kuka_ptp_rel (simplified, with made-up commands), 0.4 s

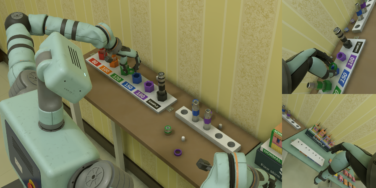R joints 129 134 -83 118 139 -107 47, 317 -471 329, 0 0 -100, 100 0 0, 81, tips 13 -10 103, 18 89 104, 3 90 105. L joints 66 94 -61 120 88 -57 55, 489 313 107, -1 0 -100, -97 24 1, 20, tips 13 -22 104, 20 -56 106, 5 -55 105. Torso joints 223. Base. Camera -212 -875 1237, 39 63 -67, 82 -57 -5

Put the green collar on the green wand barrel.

L: PTP_REL {A1 -0.04, A2 3.88, A3 1.84, A4 -13.05, A5 17.04, A6 1.49, A7 -22.62}
L: GRIP(5.6)
